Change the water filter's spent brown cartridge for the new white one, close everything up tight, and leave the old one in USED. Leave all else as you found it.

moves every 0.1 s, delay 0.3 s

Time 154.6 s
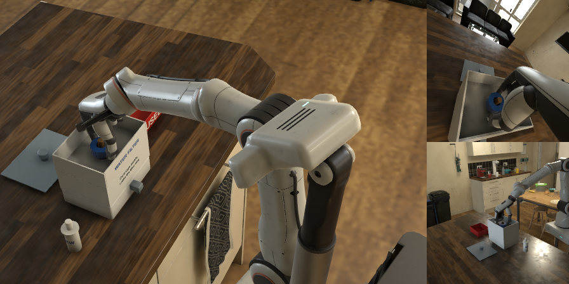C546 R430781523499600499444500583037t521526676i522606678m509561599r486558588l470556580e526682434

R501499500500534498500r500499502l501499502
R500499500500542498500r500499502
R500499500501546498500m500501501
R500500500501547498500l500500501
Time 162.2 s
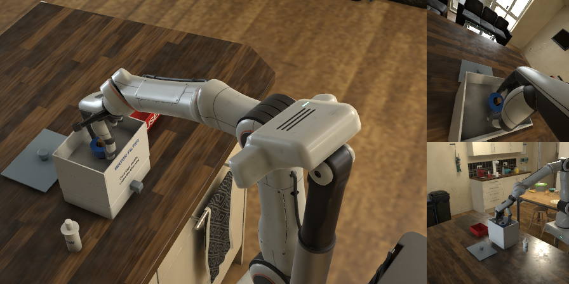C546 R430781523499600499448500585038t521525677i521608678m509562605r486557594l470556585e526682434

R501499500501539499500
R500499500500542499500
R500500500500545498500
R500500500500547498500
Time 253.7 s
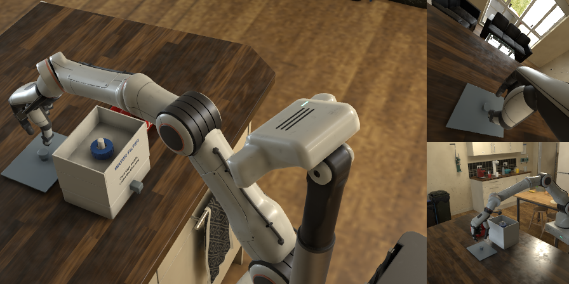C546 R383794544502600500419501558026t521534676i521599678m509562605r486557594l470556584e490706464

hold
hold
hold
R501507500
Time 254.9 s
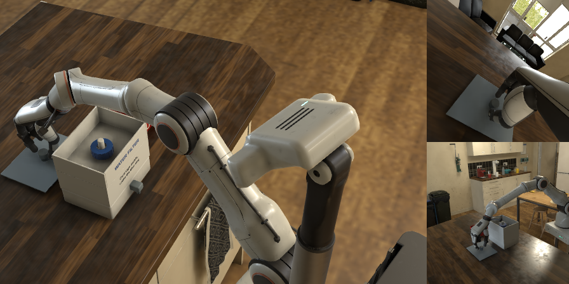C546 R383809545500600499410500544018t522539676i522594677m509562603r486557592l470556583e488712469

Rt500504500i500494500
Rt500504500
Rt500504500i500498500
Ri500495498
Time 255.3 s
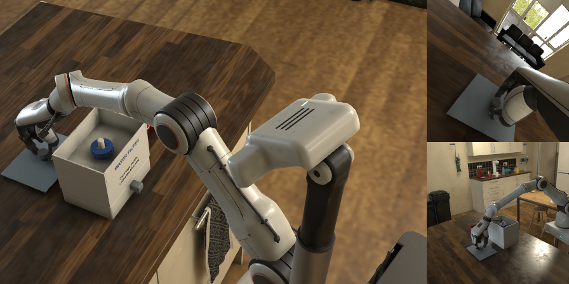C546 R383810545500600500410500544016t521540676i522593678m509562605r486557594l470556585e488712470

R501499500t501510497i501488496m500500497r500500497l501500497
Rt502517495i503481494m500499495r500500496
Rt502519494i503480494r500500496l501501496
R501497500m500500495r500500496l501501496
R501489499m500500495r500500496
R501479499r500500496l500501497
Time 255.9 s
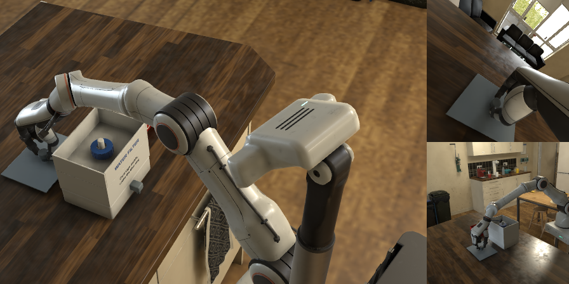C546 R383810545500600499410500544011t521543676i522588678m509562604r486557592l470556583e488712470

R501466500m500500496r500501496l500501497
R501457500m500500496r500501496l500501497
R502450499
R504446498m500500496r499501496l500501497
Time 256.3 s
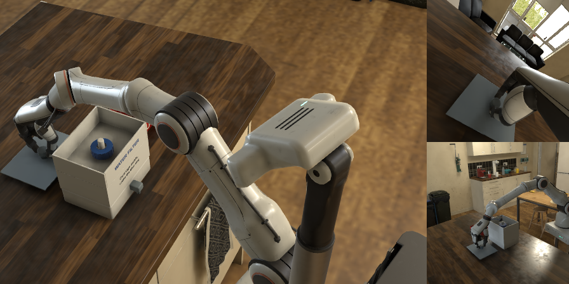C546 R383806545500600500410500544010t522543676i522588678m509562597r486557587l470557578e489711469

R507444498
R509444497m500501497r499501497l500501498
R514446494m500502498r500502498l500501499
R518452492
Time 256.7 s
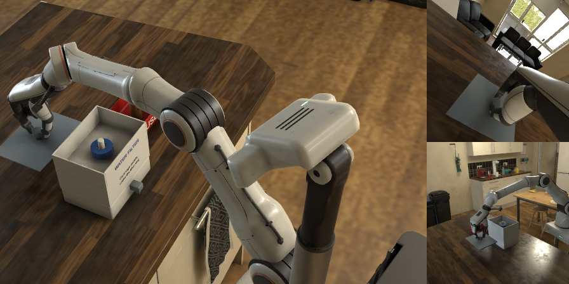C546 R384786544499600500410500544010t522543676i522588678m509562593r486558583l470558575e492706466

R524462491
R528473488
R535485486
R541493483
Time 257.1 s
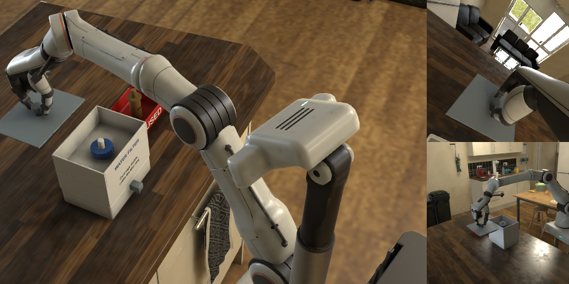C546 R389763542499600500410499544011t522543676i522588678m509564590r486560580l469560573e498700462

R546498481
R550501479
R548503480
R542506483
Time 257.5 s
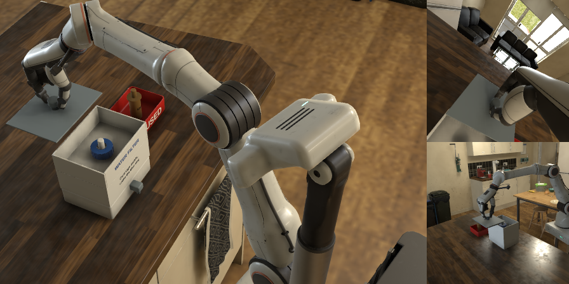C546 R404756537499600500410499544011t522543676i522588678m509564589r486560579l469560573e509691453

R530510487
R518511492
R509508496
R505503499
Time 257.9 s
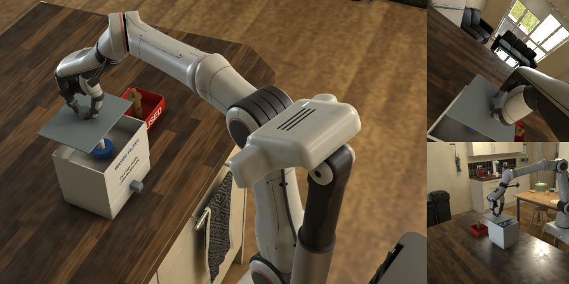C546 R424757529498600500410498544011t522543676i522588678m509564589r486560579l469560573e523684441

hold
hold
hold
R502502496501499500500
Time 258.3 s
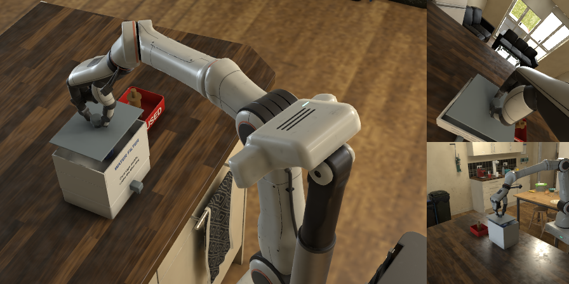C546 R429761527499600500410500544011t522543676i522588678m509564589r486560579l469560573e526683438

R503505493503499501500t501517495i503483495r499501500
R503507492504500502500t501516495i503484495
R503507492503500502500t501515496i503485496
R502506495
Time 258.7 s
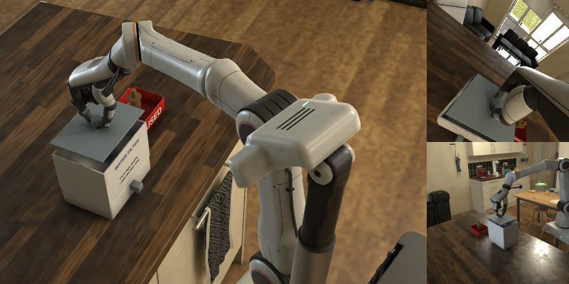C546 R429762526500600501410499543011t522543676i522588678m509564589r486560579l469560573e526683438

R501504497
R501503497t501514496i501485495
R502500496
R503499495
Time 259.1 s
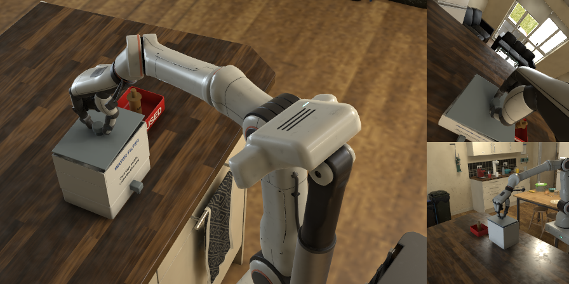C546 R430765524497600504410496543012t521543676i523588678m509564589r485561580l469560573e529682434

R502499496
R501500498499500499500
R501502499498500499500
R501503500497500499500
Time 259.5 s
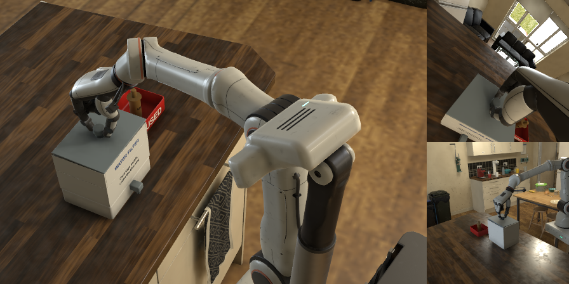C546 R430766522497600504410496543012t521543676i522588678m509564589r485561580l469560573e529682433

R501503501497500499500
R501503501
R501502501499500499500
R501502501
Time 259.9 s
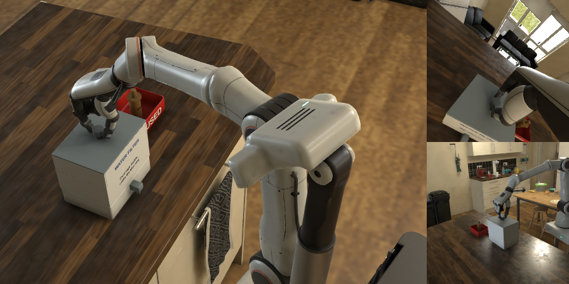C546 R430767522499600501410498543011t521544676i522588678m509564589r485561580l469560573e529682434

hold
Ri502487496
hold
Rt501510497i502490497
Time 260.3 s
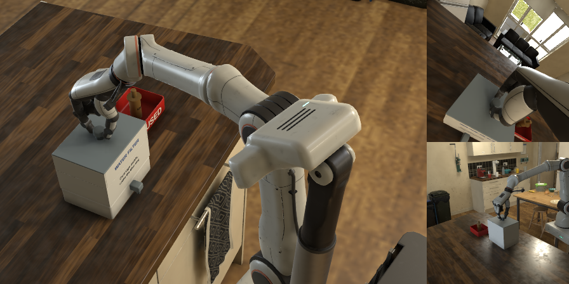C546 R430768523500600500410500543012t521543676i522588678m509564589r485561580l469560573e527682436

Rt500503499i500496499
R501501499t500499500i500501500
R501500499t500499500
Rt500498500i500502500
R501499500t500498500i500502500
R501497500t500494500i499507500m500499502r500499502l500499502
R501490500t500489500i499512500m500501505r501496504l500500504
R501481499t500485500i500516500m500500507r500497509l500498505
R504472498i500512500m500496508r500500506l502497508
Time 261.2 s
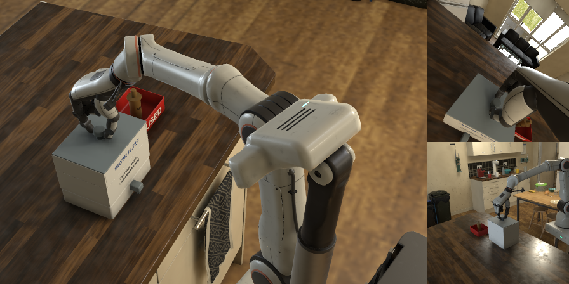C546 R430768523500600500410500543016t521540676i522591678m509564589r485561580l469560573e527683436

R507466496m499498510r500500505l502496505
R515462493r500500503l501499503
R522464489t500499501i500501500m500501505r500500503l500500503
R526468487r500500503l500500503
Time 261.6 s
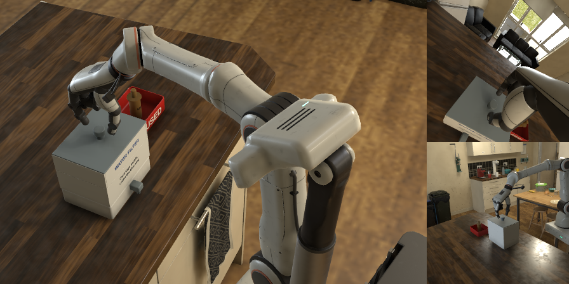C546 R430761523500600500410500543037t521526676i521607678m509563597r486557587l469558578e528682435

R526475487m500500502r500500503
R522483489
R516489492r500500502
R509494496
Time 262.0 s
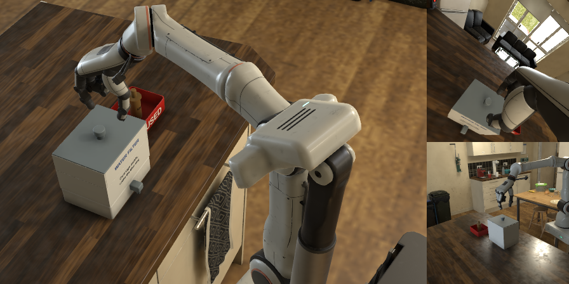C546 R438745519499600501410499543041t521524677i521609678m509562604r486558591l469556583e535681427

hold
hold
hold
hold
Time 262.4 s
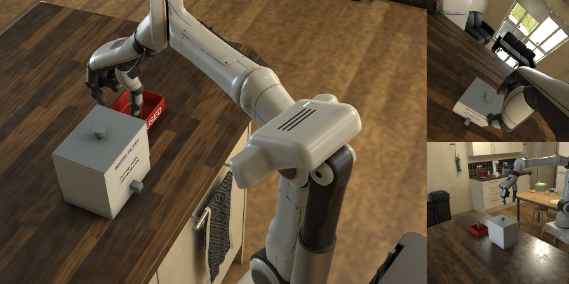C546 R446740515499600501410499543041t521524677i521609678m509562606r486557594l469556584e539681422

hold
hold
hold
hold
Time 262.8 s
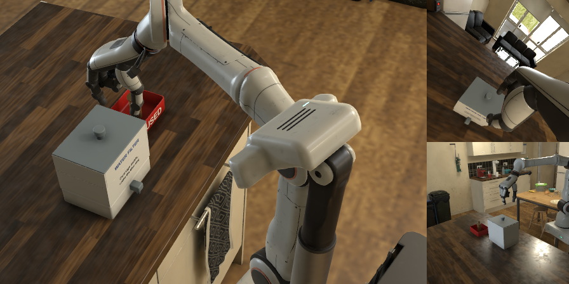C546 R446740515500600500410500543041t521524677i521609678m509562606r486557594l469556584e538681422

hold
hold
hold
hold
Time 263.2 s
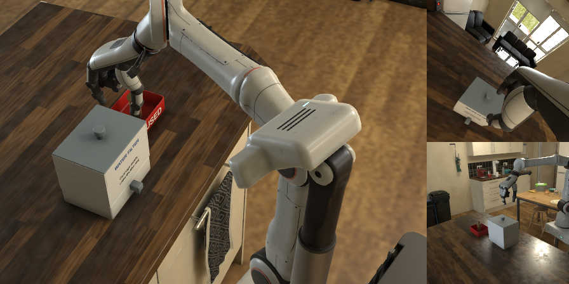C546 R446740515500600500410500543041t521524677i521609678m509562606r486557594l469556584e538681422

hold
hold
hold
hold
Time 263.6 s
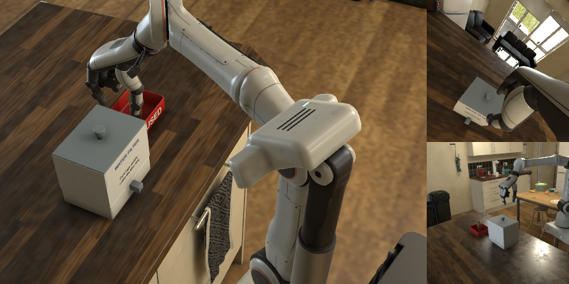C546 R446740515500600500410500543041t521524677i521609678m509562606r486557594l469556584e538681422

done
